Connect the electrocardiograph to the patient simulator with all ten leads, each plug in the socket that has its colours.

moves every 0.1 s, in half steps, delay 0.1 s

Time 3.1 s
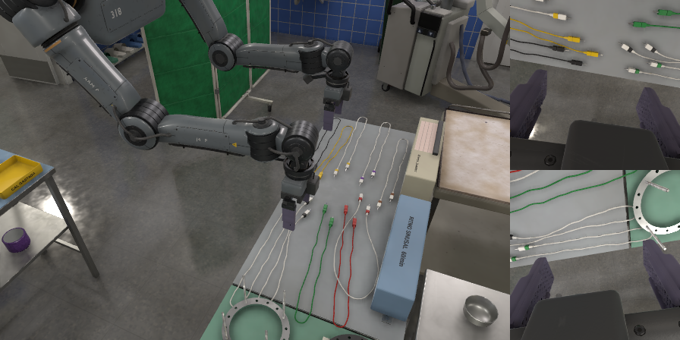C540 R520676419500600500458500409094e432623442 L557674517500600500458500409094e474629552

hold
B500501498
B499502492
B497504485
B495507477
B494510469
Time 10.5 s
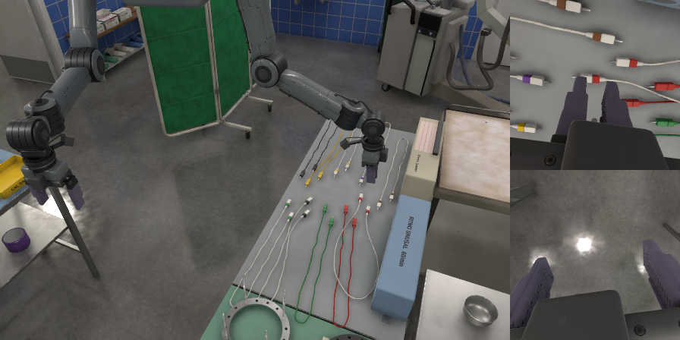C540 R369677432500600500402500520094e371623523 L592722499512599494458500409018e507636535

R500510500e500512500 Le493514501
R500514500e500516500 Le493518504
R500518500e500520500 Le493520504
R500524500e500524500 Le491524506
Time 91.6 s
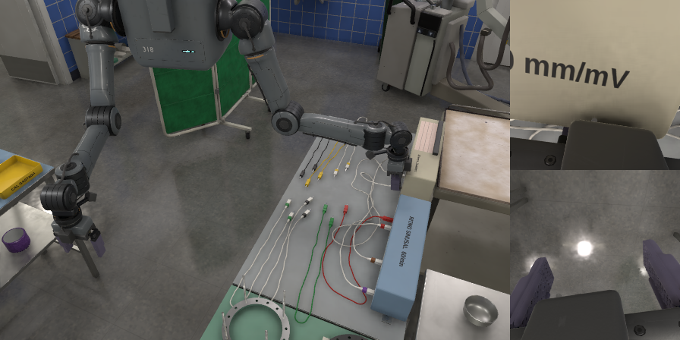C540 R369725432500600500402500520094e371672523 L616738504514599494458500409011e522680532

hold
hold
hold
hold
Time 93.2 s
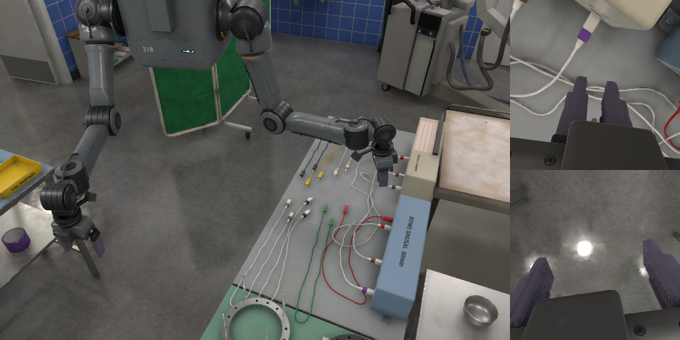C540 R369725432500600500402500520094e371672523 L602729501518598496499496400018e514684540

L466500486497466497500
L468500484497464497500
L468500484497464497500
L466500486497466497500
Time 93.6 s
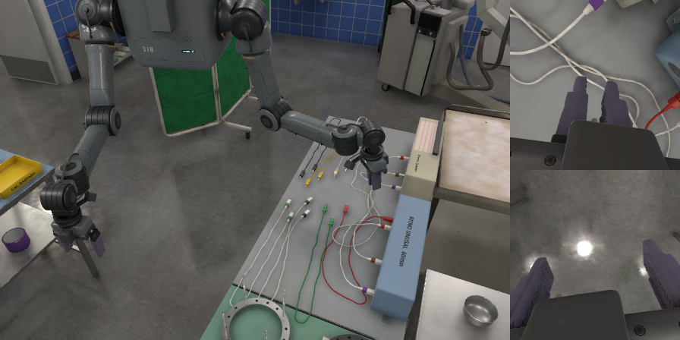C540 R369725432500600500402500520094e371672523 L593729497521598500529493404018e513684547

L466500486497466497500
L466500486497466497500
L468500484499466499500
L466500486499464499500
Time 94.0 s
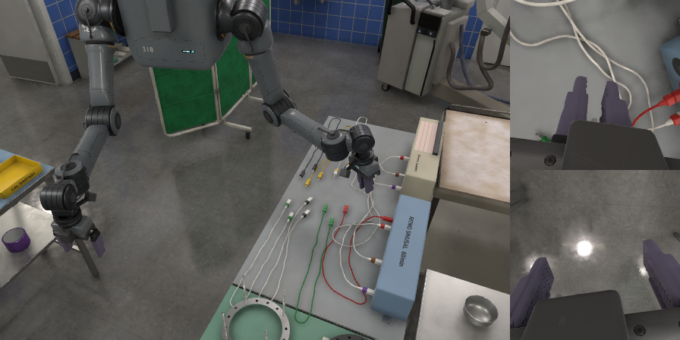C540 R369725432500600500402500520094e371672523 L586729494523597504553491415018e517683552

L468500487499464496500
L466500486499466496500
L466500486500466497500
L468500484500464497500e537484509
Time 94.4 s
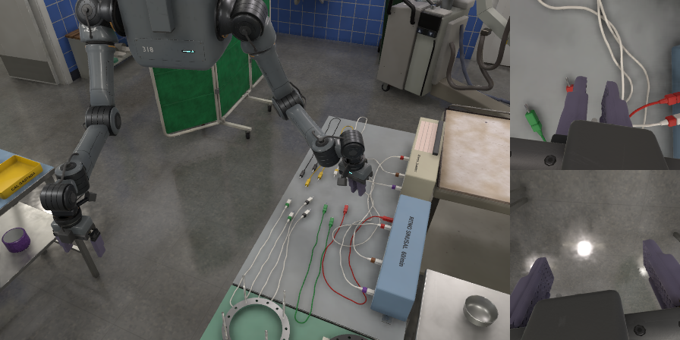C540 R369725432500600500402500520094e371672523 L579729491524597509571488430018e524680556

L468500484499464496500
L463500486499466496500
L466500486500466497500e528484492
L470500487500468497500e518490490
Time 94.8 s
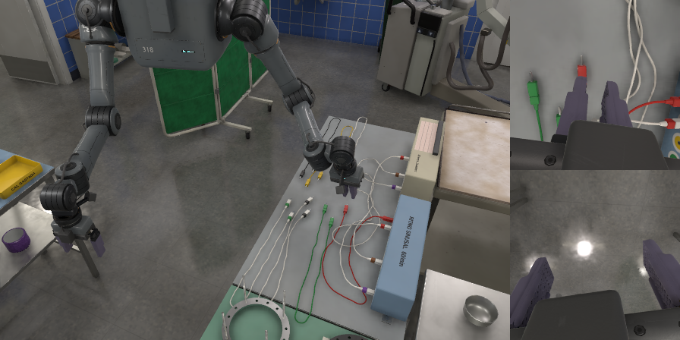C540 R369725432500600500402500520094e371672523 L572729488525596515586485451018e533676556

L476500490500476497500
L486500494500486500500
L497500497500494500500
hold
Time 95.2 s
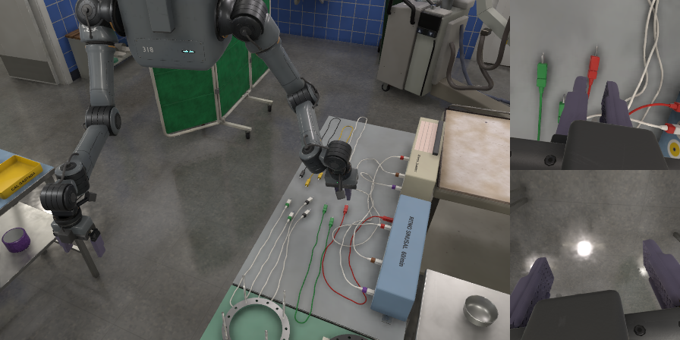C540 R369725432500600500402500520094e371672523 L568729486523595519593484465018e537674554

L500500500
hold
L500504500501500501500
L503514500507500504500
L506530497513498507500
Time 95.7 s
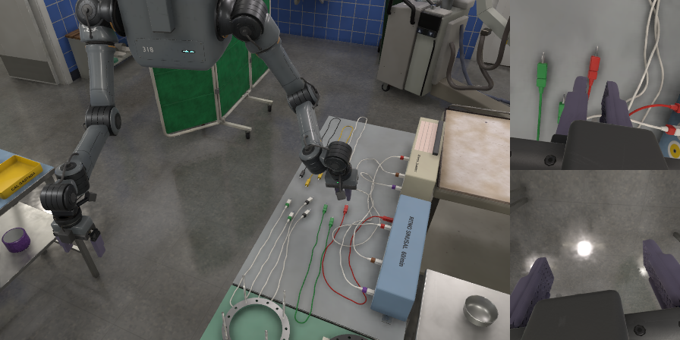C540 R369725432500600500402500520094e371672523 L568730486523595520593485465018e537674554

L509542497517498509500
L507548499518500510500
L507550501515500510500
L506544506513500507500
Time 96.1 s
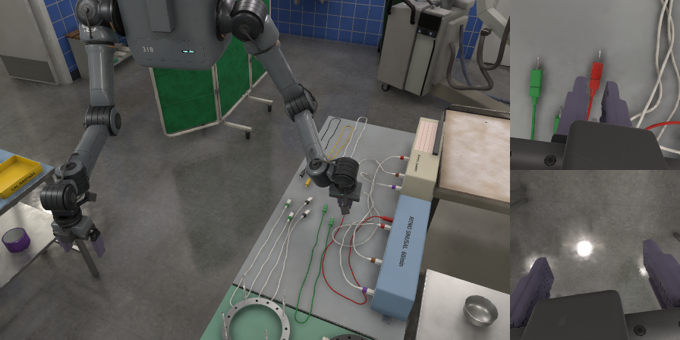C540 R369725432500600500402500520094e371672523 L570741486515593534594498465018e532677543

L504532507
L503518506
hold
L501500501
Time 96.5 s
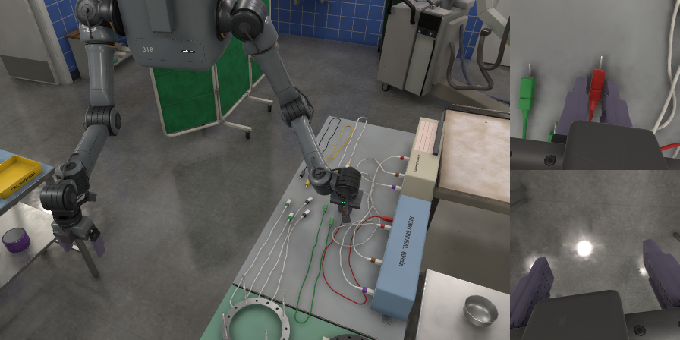C540 R369725432500600500402500520094e371672523 L570745487514592537594500465018e529678541

L501500499500500500482
L500500500
hold
hold
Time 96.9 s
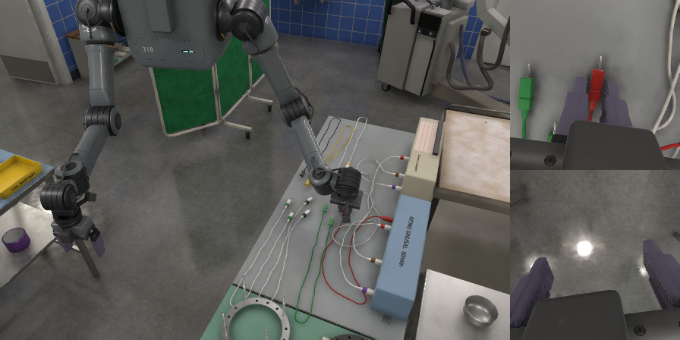C540 R369725432500600500402500520094e371672523 L570745487514592537594500465013e529678541

hold
hold
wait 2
L500482500500506500500
L501462501500512500500
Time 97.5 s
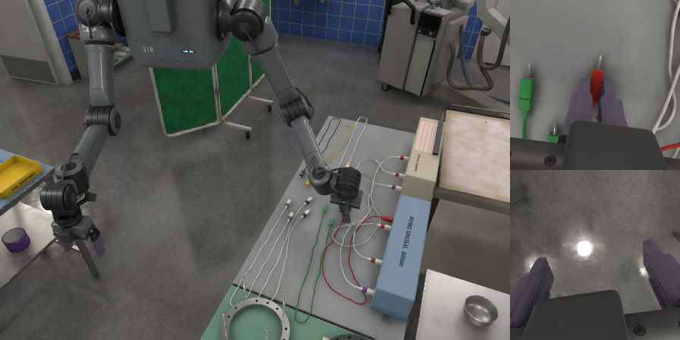C540 R369725432500600500402500520094e371672523 L570744487514592536593500463011e530678542

L508446509500522500500
L515440519500528500500
L528454540500532500500
L543474558501534501500
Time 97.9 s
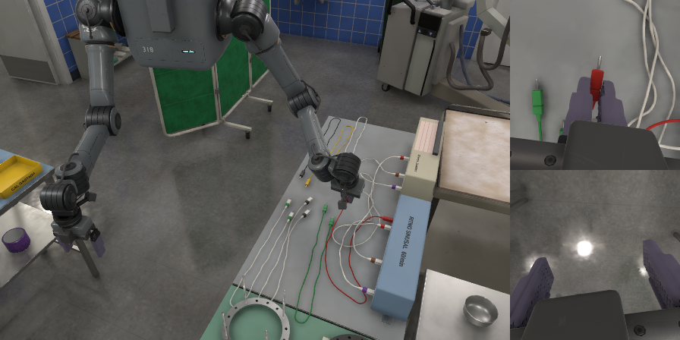C540 R369725432500600500402500520094e371672523 L574732491522592532584499445011e537674553

L553490574501536501500
L560498578500536500500
L560502581499536499500
L560500578499536499500
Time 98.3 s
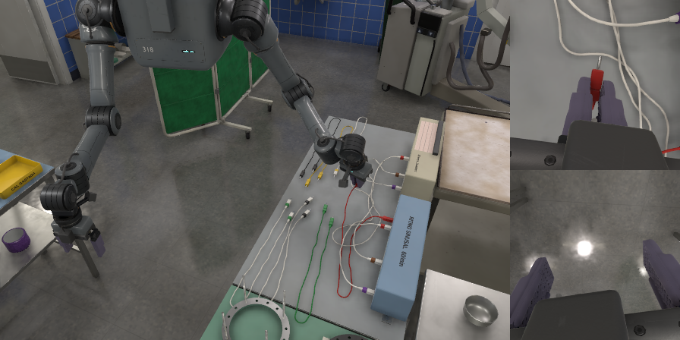C540 R369725432500600500402500520094e371672523 L586731508529593525566500425011e528676567

L562500580501536499500
L562500580501536499500
L562500580500536497500
L560502581500536497500
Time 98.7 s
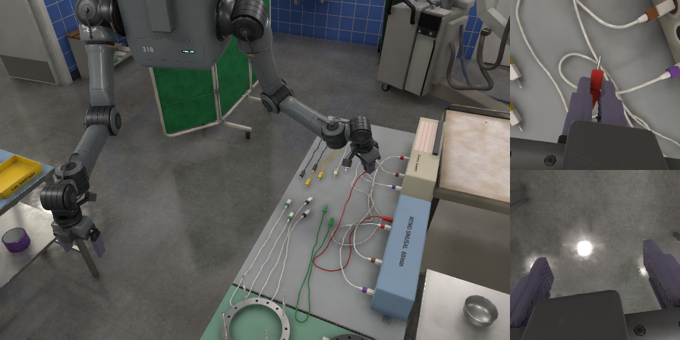C540 R369725432500600500402500520094e371672523 L600730526535592516543500410011e509683566

L559504580501536499500
L560504578500536500500
L562502580500536500500
L559502580500536500500
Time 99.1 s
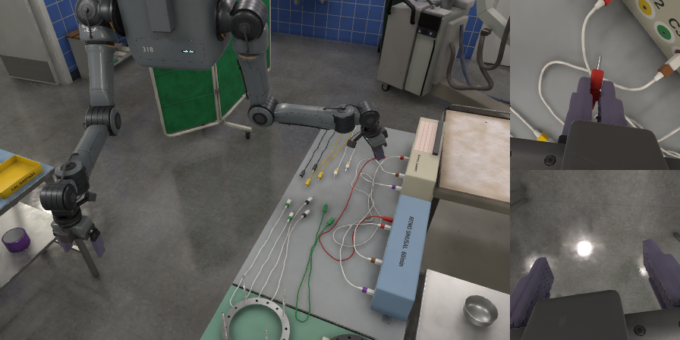C540 R369725432500600500402500520094e371672523 L612731542538592507520500402011e502686555

L559502580500536500500
L560502578500536500500
L560500578500536500500
L559500580499536499500
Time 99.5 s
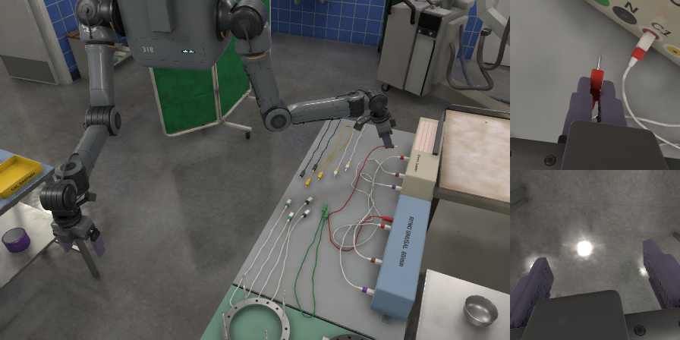C540 R369725432500600500402500520094e371672523 L626731562538592496488500401011e517683544

L560500581499536499500
L560502578500534500500
L557508561500528500500
L551518543500522500500
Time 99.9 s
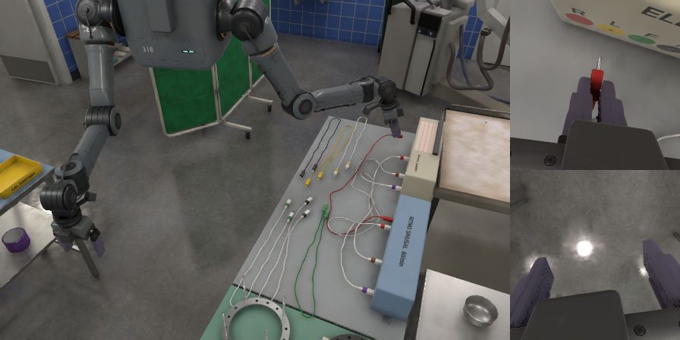C540 R369725432500600500402500520094e371672523 L640732578536592485463499407011e537674553

L538526519501514499500
L525526503
hold
L501504499
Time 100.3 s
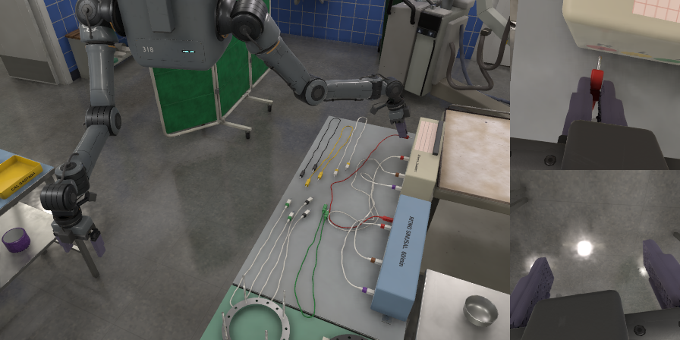C540 R369725432500600500402500520094e371672523 L646737580536592483457500410011e544668559

hold
hold
L506500497
L513498496
L516496496
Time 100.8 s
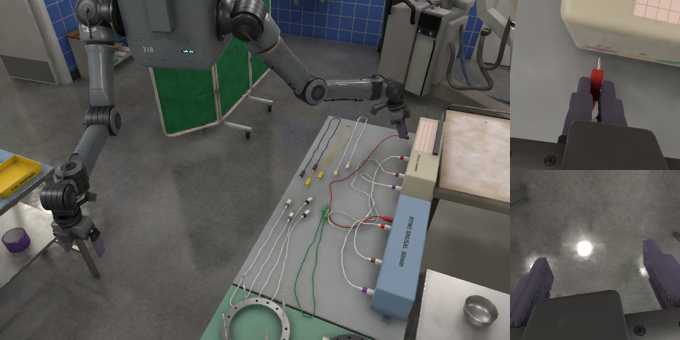C540 R369725432500600500402500520094e371672523 L646737580536592483458500409011e545667560

L514498494
L516498493
L518498493499500499500
L518496493
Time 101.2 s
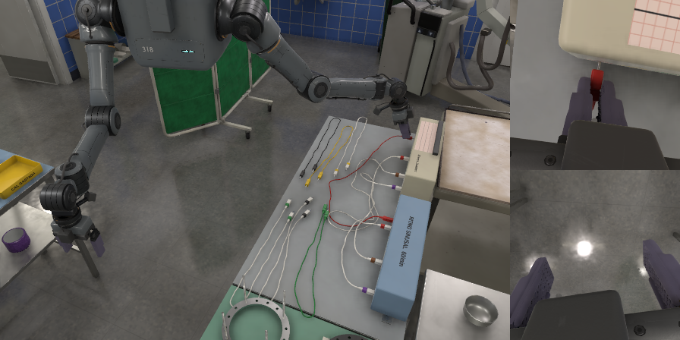C540 R369725432500600500402500520094e371672523 L649737579535592483458500409011e548665560

L520496492499498496500
L523496489499498493500
L521494490
L524494490
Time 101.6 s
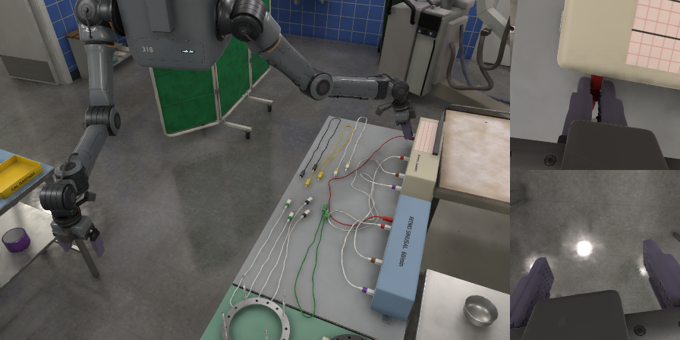C540 R368725433500600500402500519094e371672523 L650737578535592483458499409011e549664561

L526492489
L526492489499500493500
L524494490
L520494492
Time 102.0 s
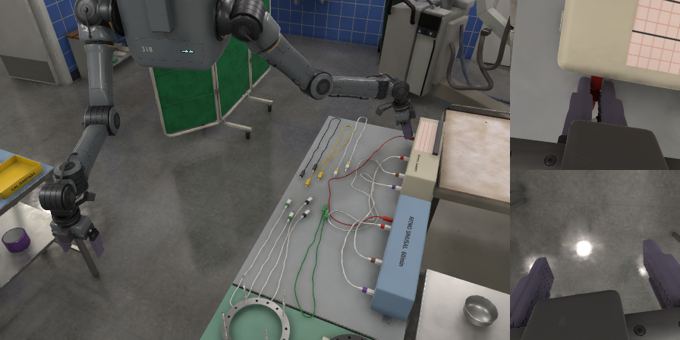C540 R368725433500600500402500520094e371672523 L650737578535592483458499409011e549663561

L514496494500500494500
L509496497
L504498499500500497500
L500498500500500500500
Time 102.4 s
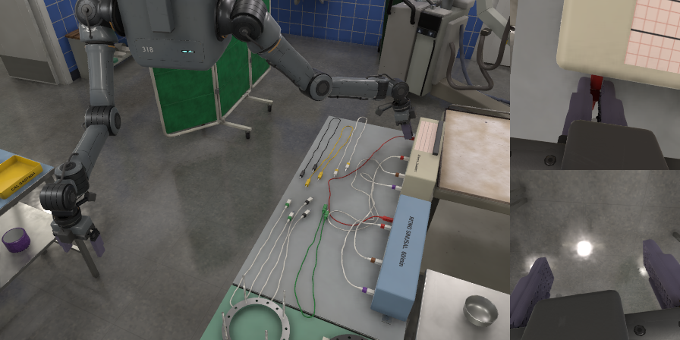C540 R369725432500600500402500520094e371672523 L650737578536592483458500409011e548665560

L497500503
L496502501500500500500
hold
hold
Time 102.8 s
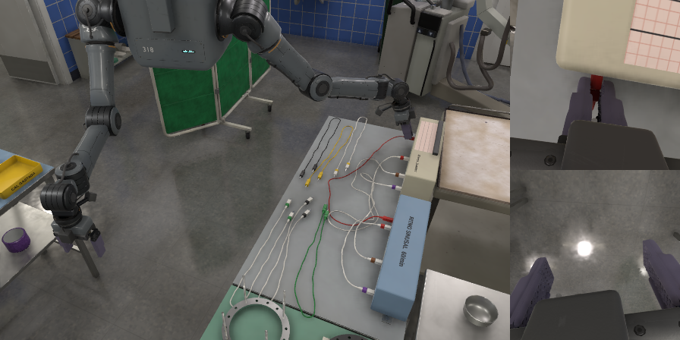C540 R369725432500600500402500520094e371672523 L650737578536592483458500409011e548665560

L496500501501500501510
L497500503501500501507
hold
hold
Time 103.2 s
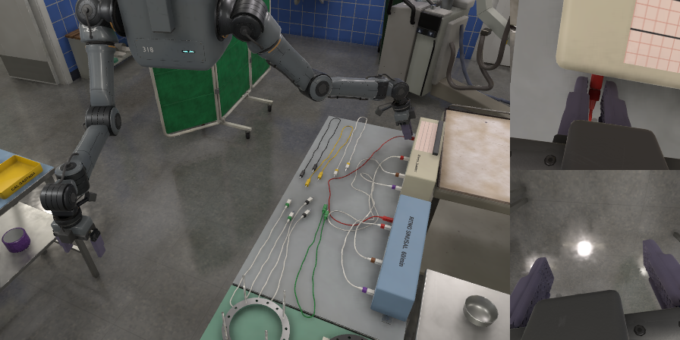C540 R369725432500600500402500520094e371672523 L650737579535592484458500409019e548665561

L494490500
L490472501
L477464494500494503500
L463468480500486503500
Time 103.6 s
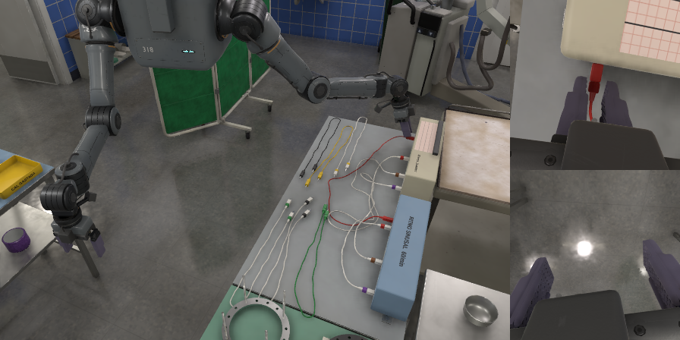C540 R369725432500600500402500520094e371672523 L647732578535592485460500408018e544668558

L448480459501478504500
L434494441503470506500
L428500430501464507500
L427500426501464507500
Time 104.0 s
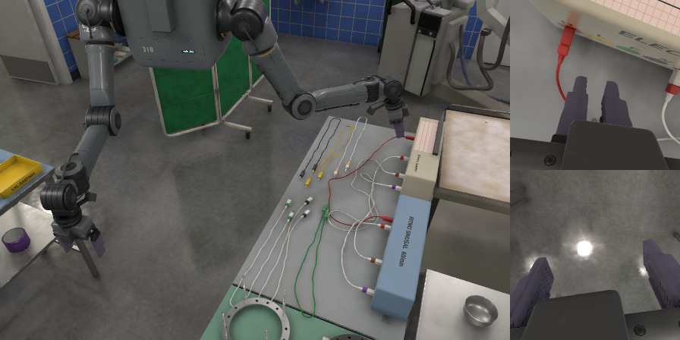C540 R369725432500600500402500520094e371672523 L634729567534594493480500402018e528679548

L428500427501464507500
L426502427499464507500
L426502430499464507500
L428500430500464508500
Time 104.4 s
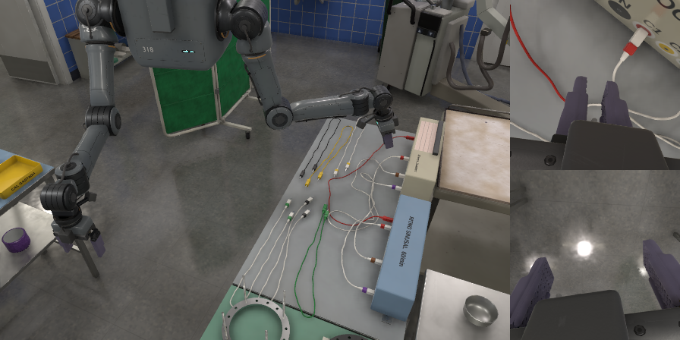C540 R369725432500600500402500520094e371672523 L618729551530595502508500400018e511685548

L428500430499464507500
L428500430499464507500
L426500430497464508500
L428500430497464508500
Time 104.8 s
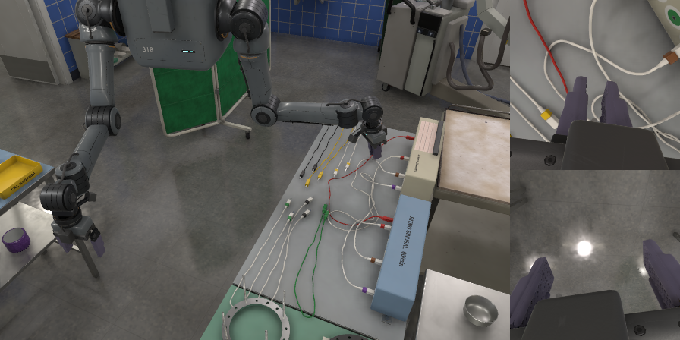C540 R369725432500600500402500520094e371672523 L604728537524597508532500405018e505685555

L428500430496464507500
L428500430497462506500
L428500430496462507500
L430498432496464507500
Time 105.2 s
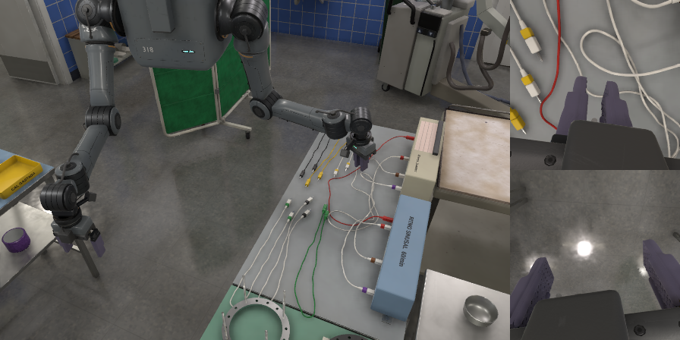C540 R369725432500600500402500520094e371672523 L585729519516598511560500420018e506684565

L431498430496464507500
L430498429494464506500
L430498429494464506500
L428500430494464506500
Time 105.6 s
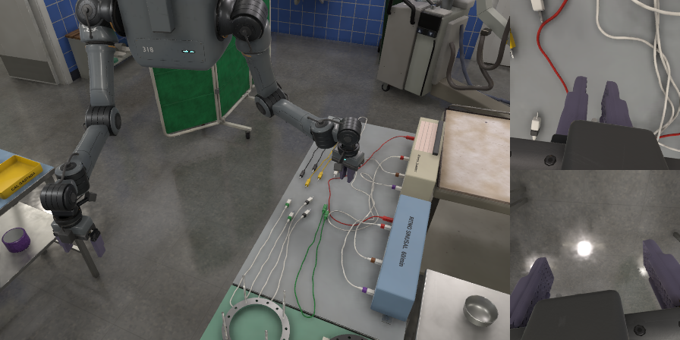C540 R369725432500600500402500520094e371672523 L569728504508599511580500440018e510683565

L431500433496466504500
L435498437494468503500
L448498447494472503500
L464500463496480501500
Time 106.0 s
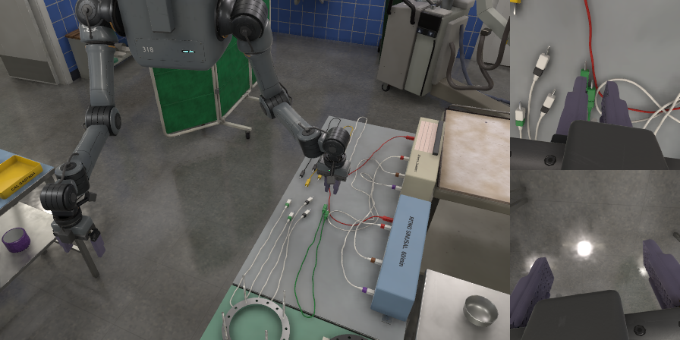C540 R369725432500600500402500520094e371672523 L555728490504600509592500461018e513683561

L480500480499490501500
hold
hold
L500500500
hold
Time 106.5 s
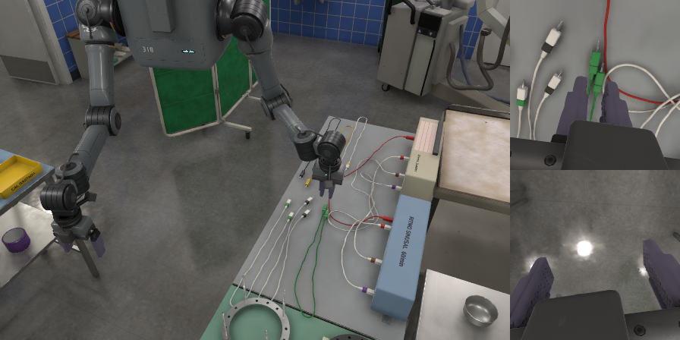C540 R369725432500600500402500520094e371672523 L553728488503600508594500465018e514683560

L501508504501500499500
L503520511506500497500
L505534520511500497500
L508548526516500493500
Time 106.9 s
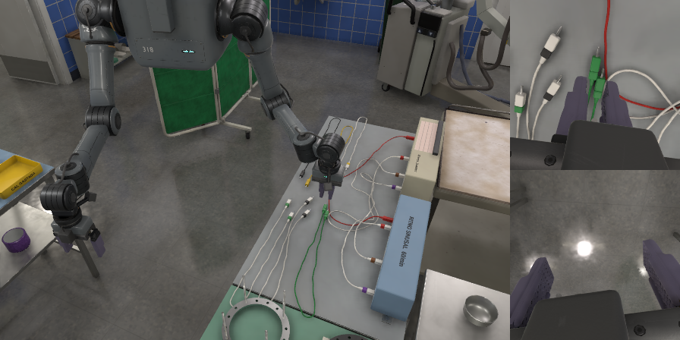C540 R369725432500600500402500520094e371672523 L553731489504599511594500465018e514683560

L510556527516500493500
L507554521510500496500
L503542509
L499528496
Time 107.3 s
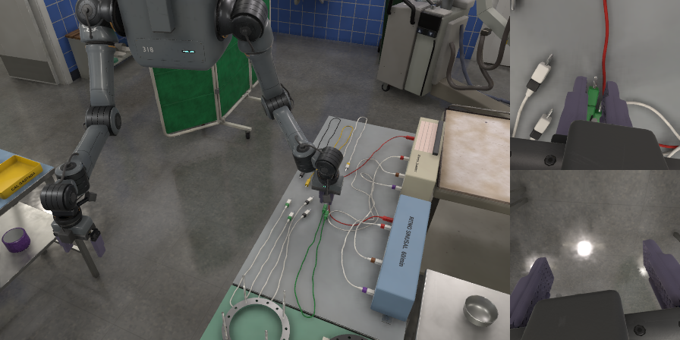C540 R369725432500600500402500520094e371672523 L555743494507598521594500465018e513683560

L493516484
L490506473
L489500469
L490498470
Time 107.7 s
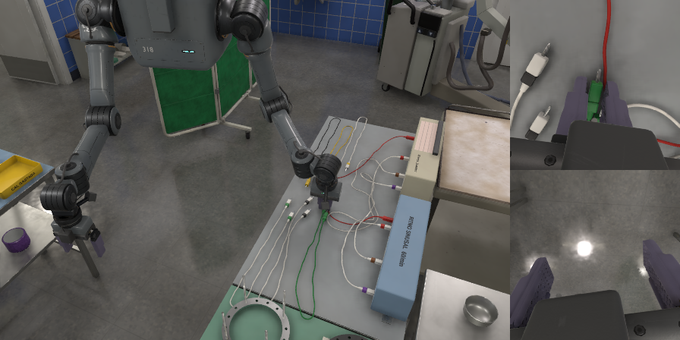C540 R369725432500600500402500520094e371672523 L553746490508598520594500465018e512684557

L495500480
L497500491
hold
hold
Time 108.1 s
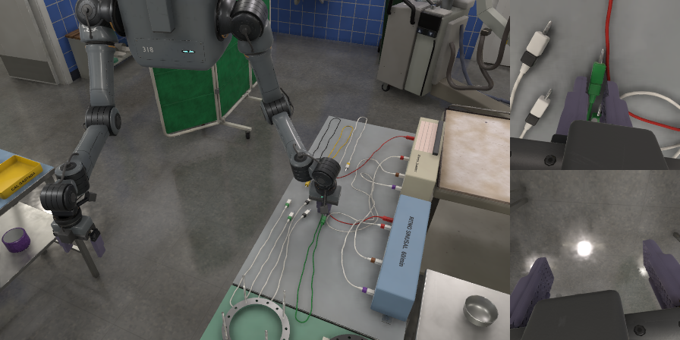C540 R369725432500600500402500520094e371672523 L552746487508598520594500465018e513684554

L500500500500500500482
hold
hold
hold
hold
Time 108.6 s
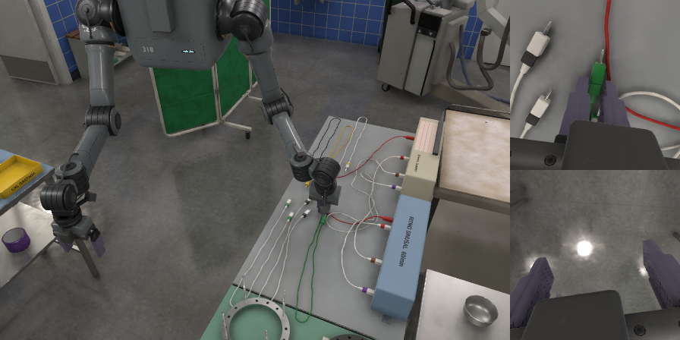C540 R369725432500600500402500520094e371672523 L552746487508598520594500465011e513684554

hold
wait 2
L499484499500510500500
L500468497500518500500
L504462487500526500500
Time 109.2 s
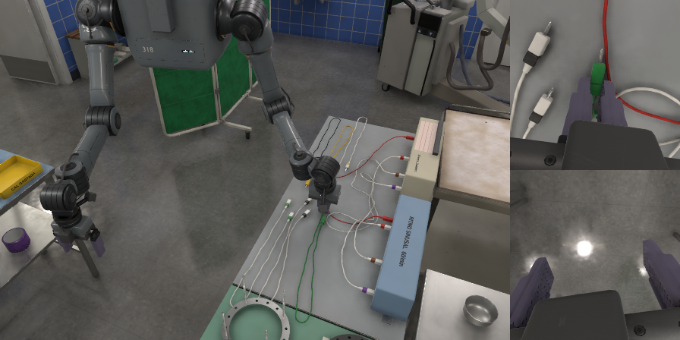C540 R369725432500600500402500520094e371672523 L552743486509598520592500460011e514684555

L506462477500534500500
L507468465500538500500
L510480456500538500500
L512490449500536500500
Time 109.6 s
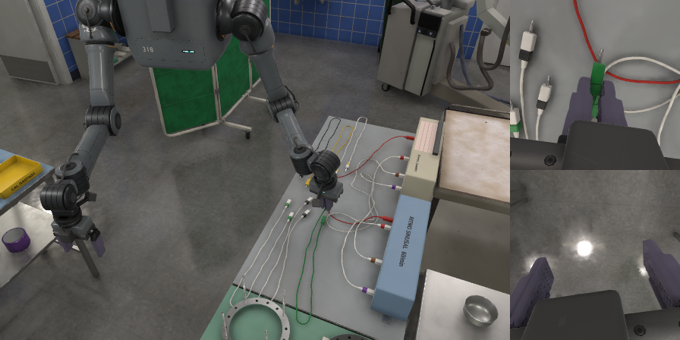C540 R369725432500600500402500520094e371672523 L553736481514598517579500438011e518682555

L510494445500536500500
L512496444500538500500
L513494445499538499500
L513494445499538499500
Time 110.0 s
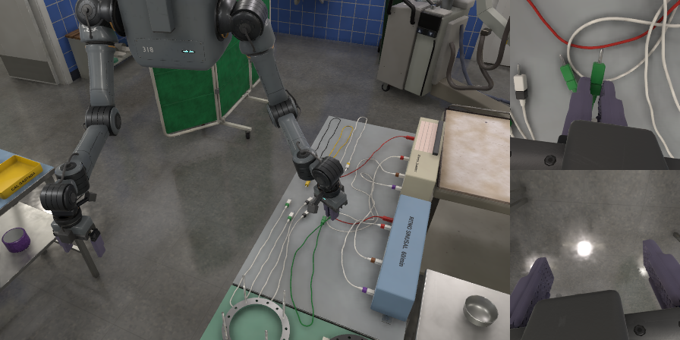C540 R369725432500600500402500520094e371672523 L556734467519598512555500417011e519682545

L513496445500538500500
L512496444500536500500
L512494444500536500500
L512494446500538500500
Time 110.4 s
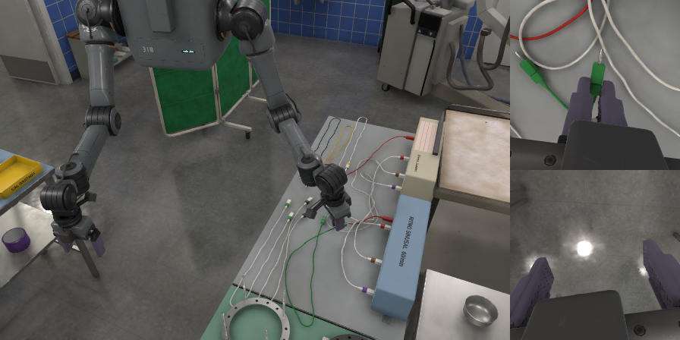C540 R369725432500600500402500520094e371672523 L559733455521597507529500404011e518682535

L512496446499538501500
L513496445497536500500
L512494444499536499500
L513494445500538500500
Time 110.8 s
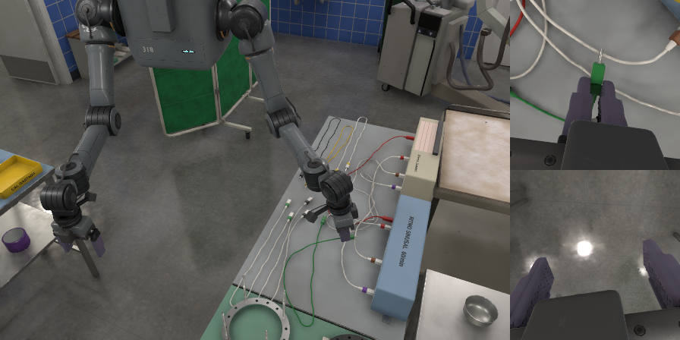C540 R369725432500600500402500520094e371672523 L561732444522598501505499400011e517681529

L513494445500538500500
L513494445499536499500
L513498445499536499500
L519508445500536500500
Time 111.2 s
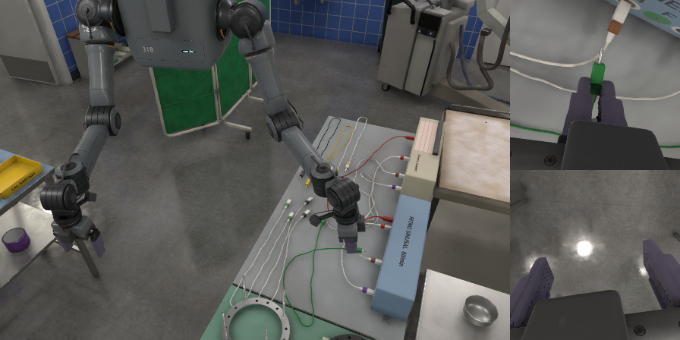C540 R369725432500600500402500520094e371672523 L565732430522597494473500404011e518677518

L524516448500530500500
L524522462499520501500
L520526480
L511516494
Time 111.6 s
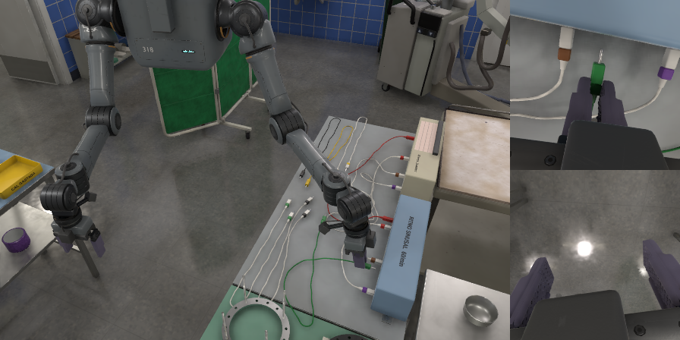C540 R369725432500600500402500520094e371672523 L570736422520598490458500409011e520673509

L504504499499500499500
hold
hold
L504502499501500499500
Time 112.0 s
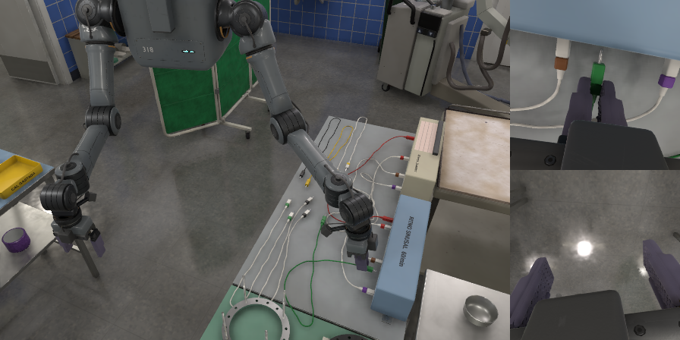C540 R369725432500600500402500520094e371672523 L570737422520597490458499409011e521672509

L510502496
L513500493
L514498492
L516498493
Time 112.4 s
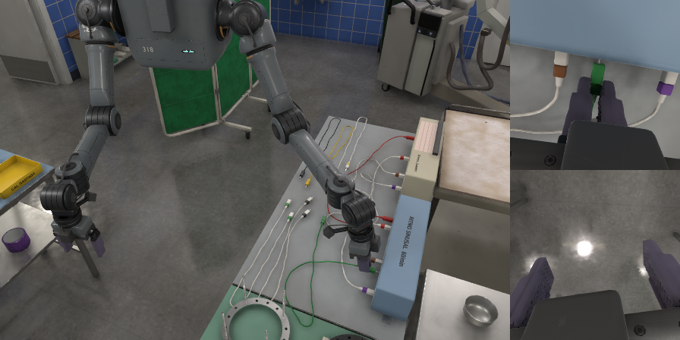C540 R369725432500600500402500520094e371672523 L572737421520597491458500409011e522671507

L517498492500500497500
L518496493499500496500
L520496492
L523494489496500496500
